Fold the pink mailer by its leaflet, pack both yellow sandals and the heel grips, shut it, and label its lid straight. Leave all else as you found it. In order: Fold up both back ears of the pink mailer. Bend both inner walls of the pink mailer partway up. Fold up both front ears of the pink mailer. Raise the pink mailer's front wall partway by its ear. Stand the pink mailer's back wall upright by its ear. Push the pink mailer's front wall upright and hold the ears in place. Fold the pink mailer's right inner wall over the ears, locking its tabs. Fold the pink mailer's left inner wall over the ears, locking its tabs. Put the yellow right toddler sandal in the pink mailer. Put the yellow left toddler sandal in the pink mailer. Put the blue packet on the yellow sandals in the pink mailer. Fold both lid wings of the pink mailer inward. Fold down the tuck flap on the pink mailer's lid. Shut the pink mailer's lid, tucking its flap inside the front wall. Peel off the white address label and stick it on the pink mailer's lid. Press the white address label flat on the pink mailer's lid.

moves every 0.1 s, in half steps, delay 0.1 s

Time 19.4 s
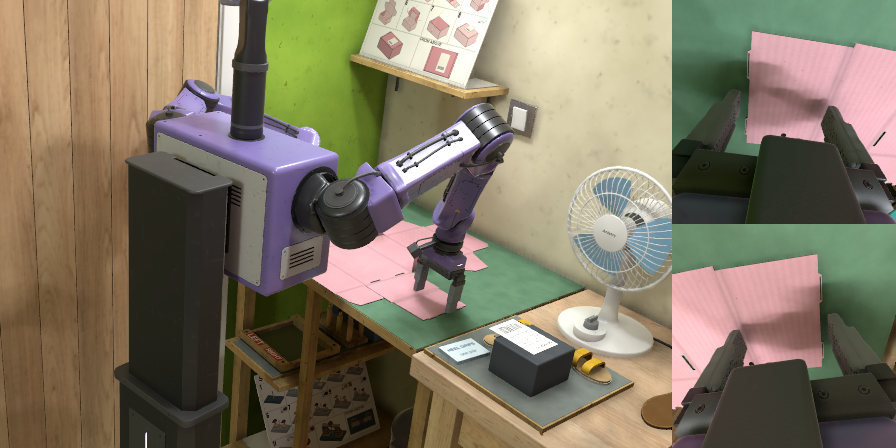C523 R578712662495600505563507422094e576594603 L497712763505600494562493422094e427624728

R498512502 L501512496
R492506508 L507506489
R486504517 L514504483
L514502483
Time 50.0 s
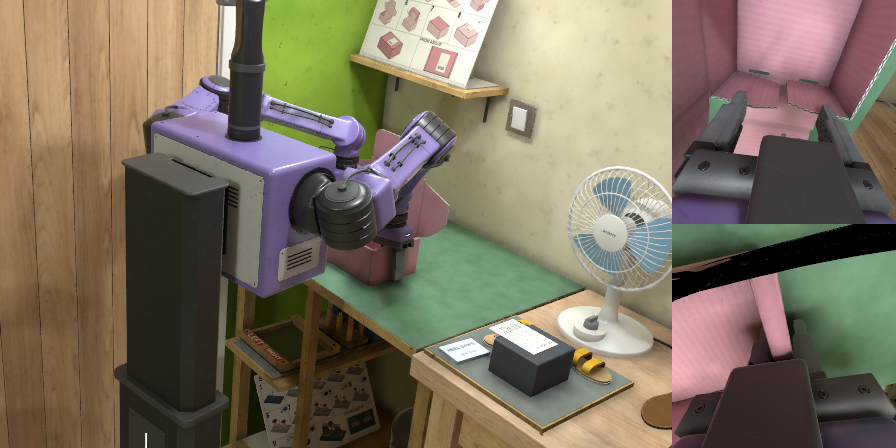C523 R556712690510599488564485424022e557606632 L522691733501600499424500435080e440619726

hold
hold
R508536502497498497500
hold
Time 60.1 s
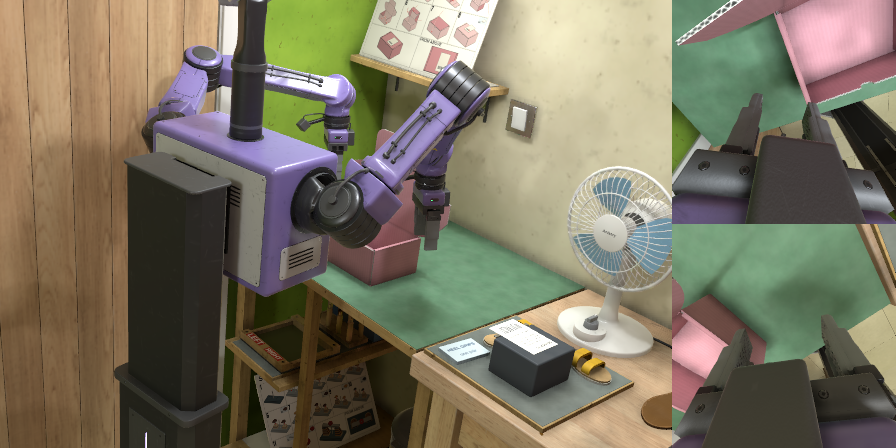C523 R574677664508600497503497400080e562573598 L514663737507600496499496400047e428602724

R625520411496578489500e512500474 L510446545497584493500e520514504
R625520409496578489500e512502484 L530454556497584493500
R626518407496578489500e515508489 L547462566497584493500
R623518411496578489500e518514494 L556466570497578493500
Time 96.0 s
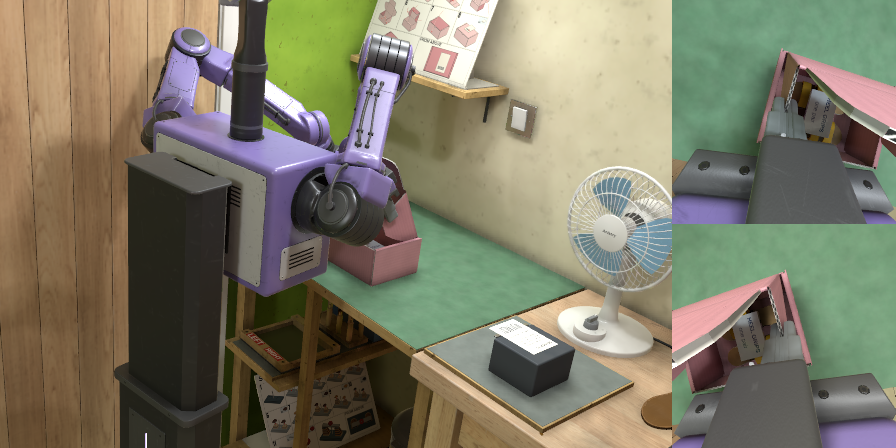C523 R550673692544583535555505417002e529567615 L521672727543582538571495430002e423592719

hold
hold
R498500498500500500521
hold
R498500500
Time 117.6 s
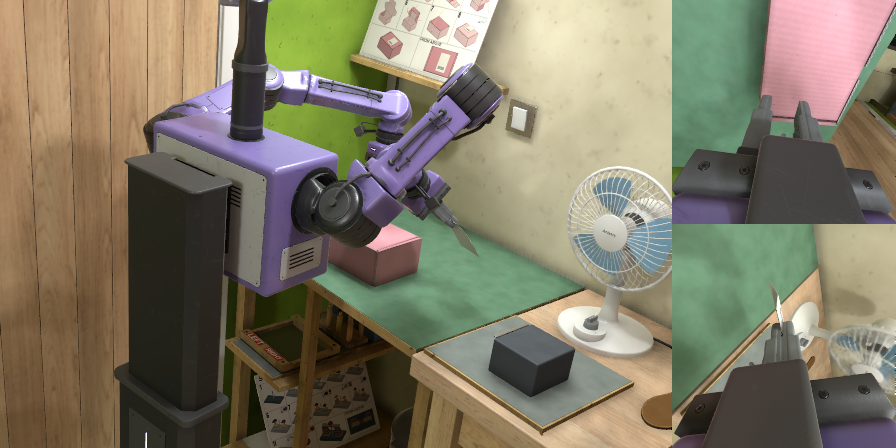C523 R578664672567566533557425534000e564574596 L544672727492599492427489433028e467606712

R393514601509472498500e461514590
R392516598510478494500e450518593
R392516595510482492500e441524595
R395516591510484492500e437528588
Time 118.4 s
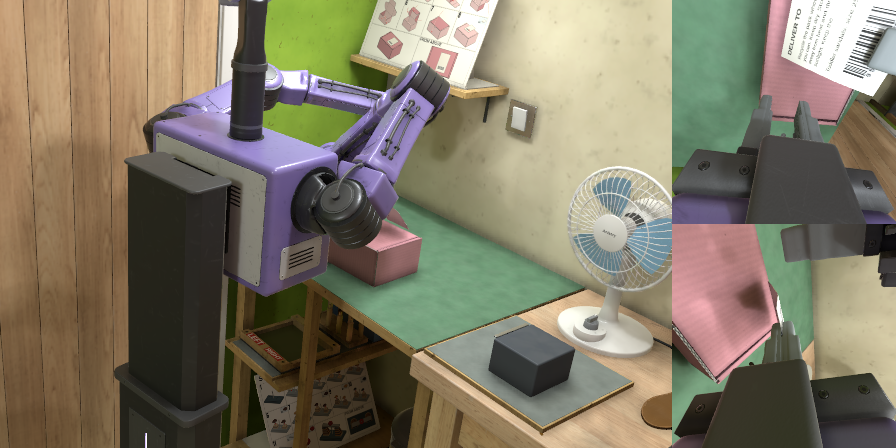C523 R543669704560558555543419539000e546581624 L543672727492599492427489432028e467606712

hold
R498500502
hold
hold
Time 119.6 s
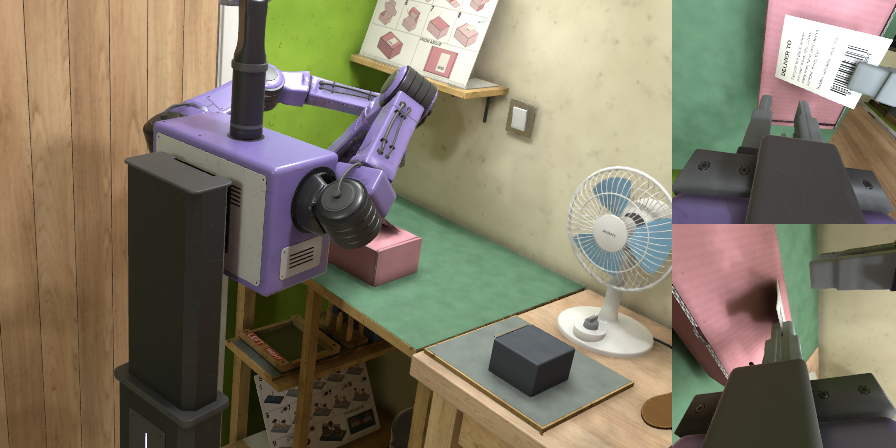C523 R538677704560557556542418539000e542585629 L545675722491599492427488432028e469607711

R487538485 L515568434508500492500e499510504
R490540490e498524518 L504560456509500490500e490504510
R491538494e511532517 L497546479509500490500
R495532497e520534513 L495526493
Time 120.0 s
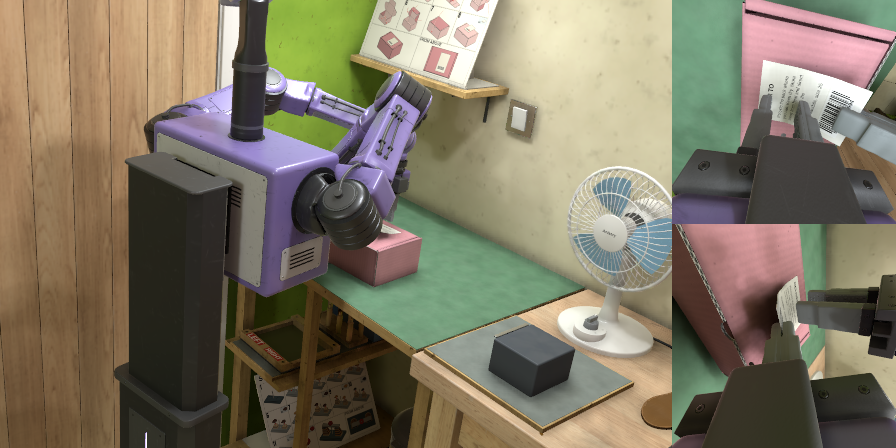C523 R537683702560557556542418539000e541587631 L547685712496600496427494432028e469609711

R498522500e519528508 L497514497503500497500
L500512498503500497500
R500504500 L500522500503500495500
L498524500505500495500
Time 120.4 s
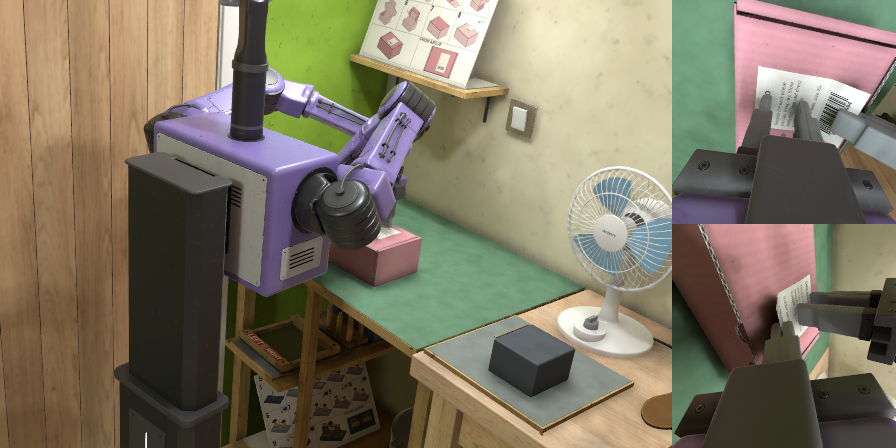C523 R536687701560557556542418539000e544593633 L547688712499600499427499432028e467609712

R498500500500500500510 L498522500505500495500
R498496498500500500507 L498520500
R495494495
R490488491500500500503
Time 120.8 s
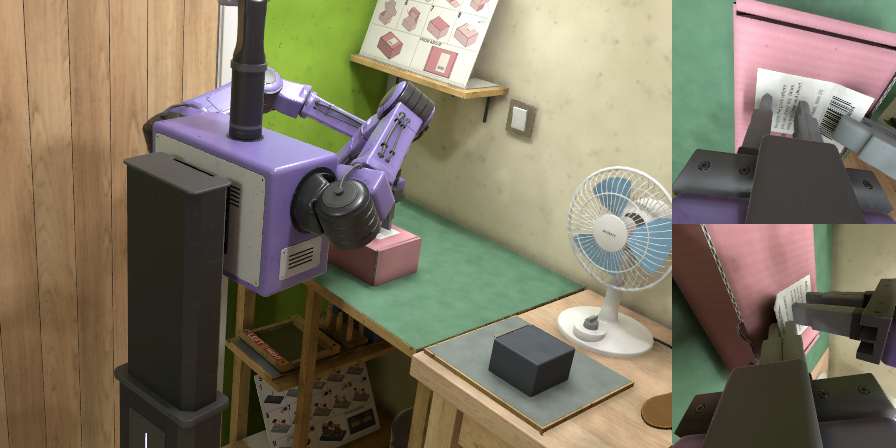C523 R536687701560557556542418539005e544593633 L547690712502600502427503432027e467608713

R485482484500500500510
R484472462 L498520500503502497500
R492464437497500503510e512456464 L498520500506502493500
R514462409491500510500e545446436
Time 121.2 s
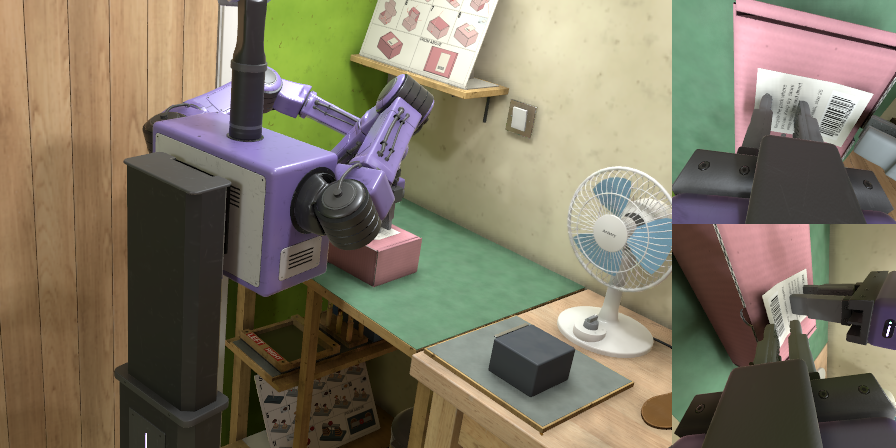C523 R533682694560557556542418539025e544587629 L547690712504600503427505432027e466608713

R544464389484500517517e580444401 L498516500
R572464383476502523500e607452364 L495500497500500502500
R587462386473502527527e618470332 L488484491497500503500
R595458398473502529500e615492309 L472480477
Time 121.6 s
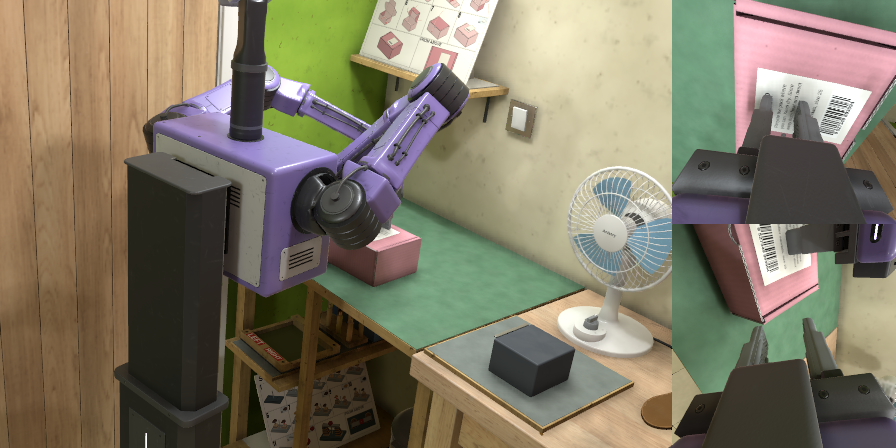C523 R544674673551571548552430549069e562578606 L546689711504600503426505432028e465606713

R595454407473500529516e594514302 L462484467
R581458424476500525500e565528330 L463502465
R564468443481500520500 L473518475
R540484470 L486526489
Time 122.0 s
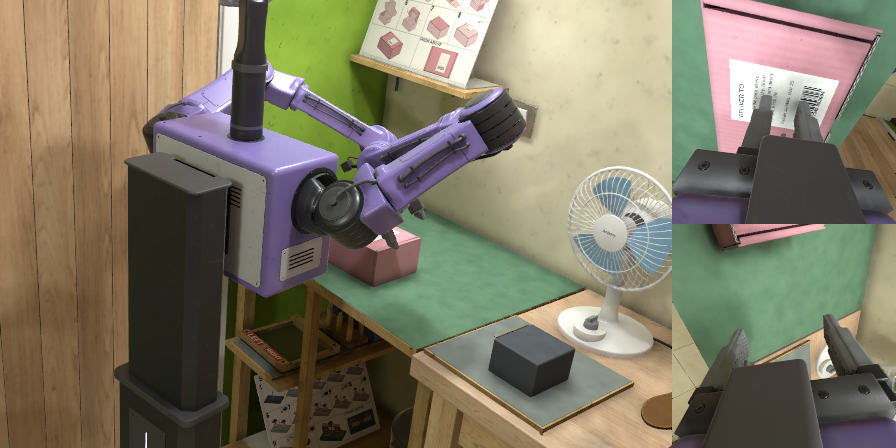C523 R559667658538585536562447558085e576582574 L540688705504600503427505432028e460603715

R519494490495502505500 L494526499
L498518502
L498520502
L497522503
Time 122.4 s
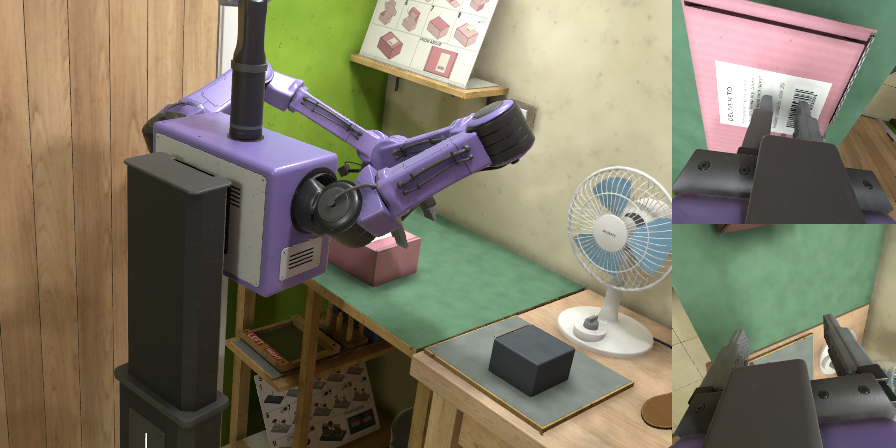C523 R561666656537587534564450559085e577583571 L539690705504600503427505432027e461603715

L497516503
L497488503500500502500
L494456509500500502518e485484503
L477428538498500502500
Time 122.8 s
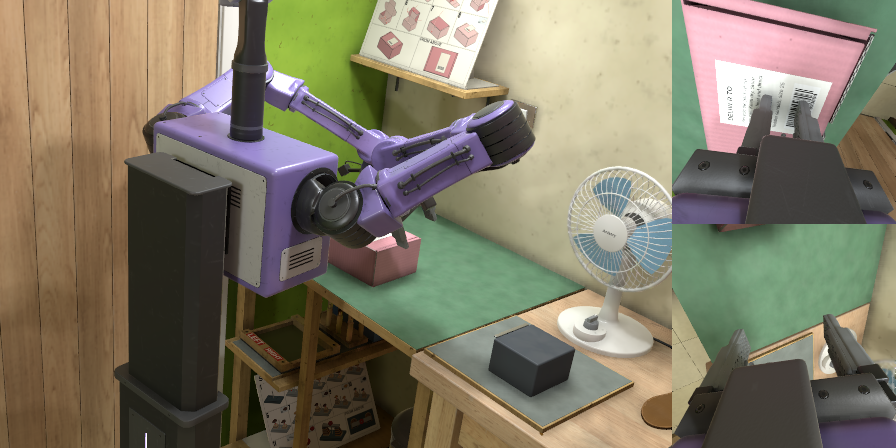C523 R562666657537587534564450559085e577583571 L539687705503600503426504432039e460602715

L451418571498500502526
L431430597
L421444611500500500520e414488528
L420452617e412498525
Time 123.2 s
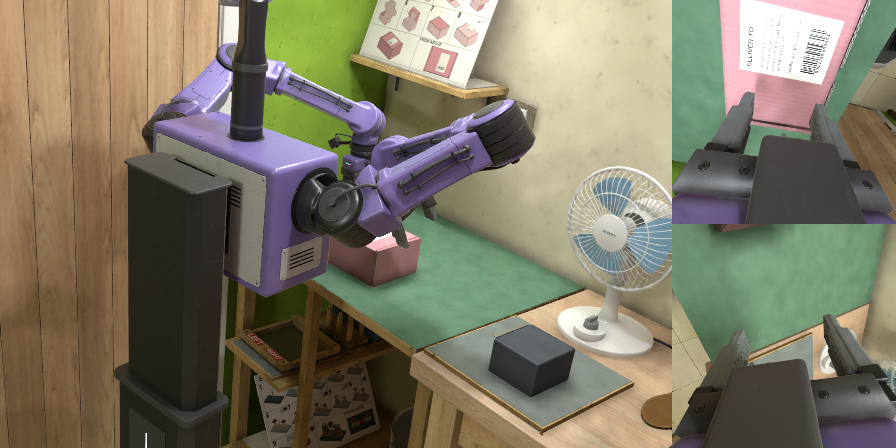C523 R561666657537587534564450559085e577583571 L528674721503600502426503432085e445598719

L425456612e422502519
L448470576e450504511
L476486535
hold
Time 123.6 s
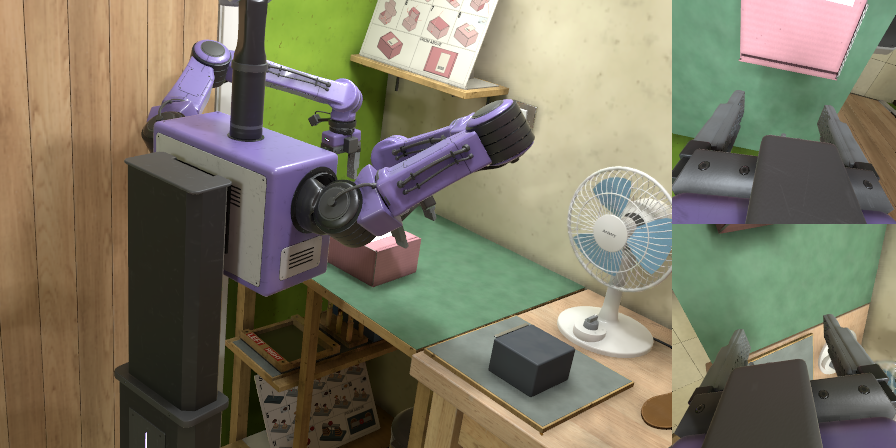C523 R561666657537587534564450559085e577583571 L517668736503600502427503432085e434598722

hold
hold
hold
hold
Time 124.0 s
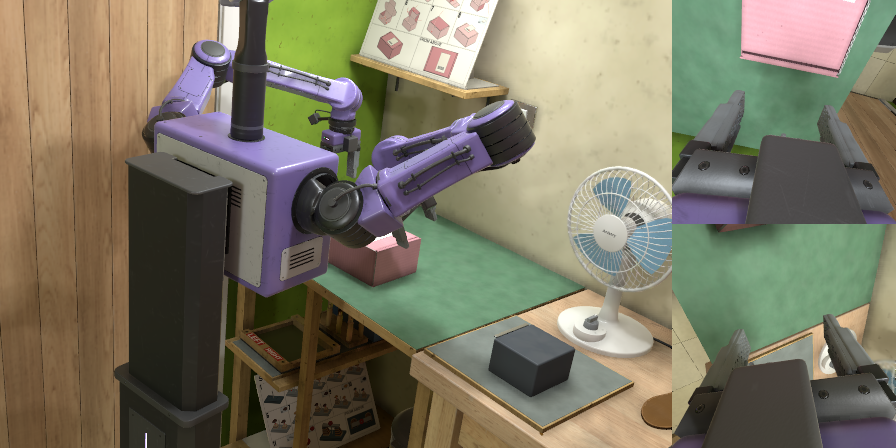C523 R562666657537587534564450559085e577583571 L518668736502600502426503432085e435598722

hold
hold
hold
hold
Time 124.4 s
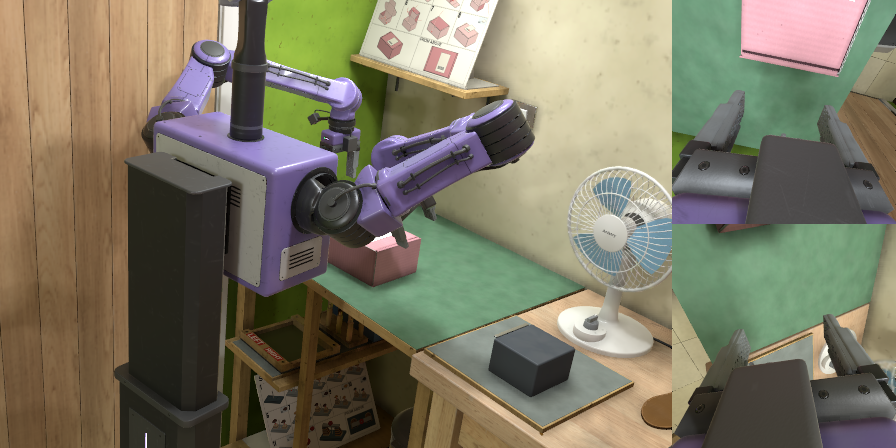C523 R562666657537587534564450559085e577583571 L518668736502600502427503432085e435598722

hold
L498500500
hold
hold
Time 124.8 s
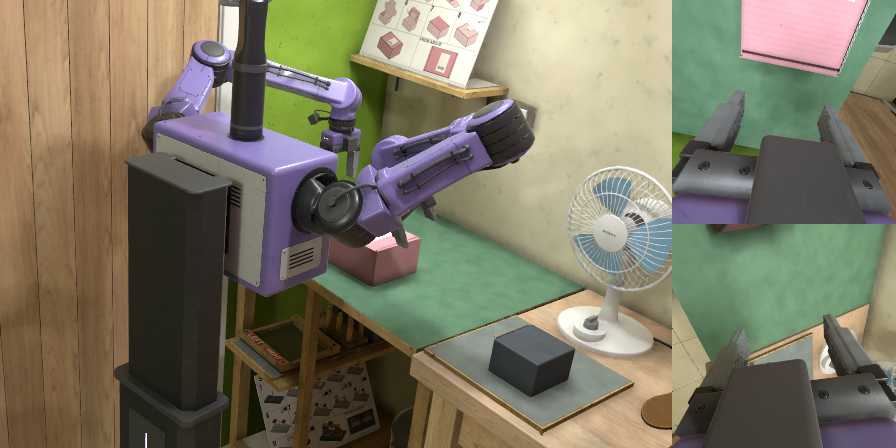C523 R562666657537587534564450559085e577583571 L518668736502600502426503432085e435598722

hold
hold
hold
hold
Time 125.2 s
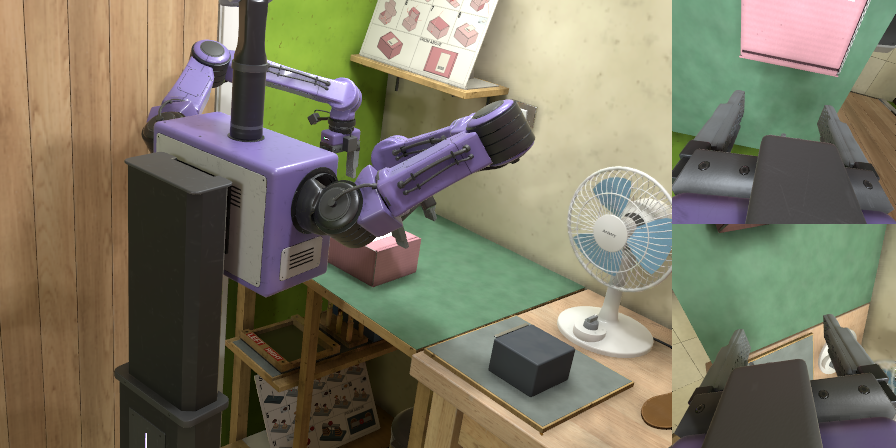C523 R562666657537587534564450559085e577583571 L518668736502600502427503432085e435598722

done
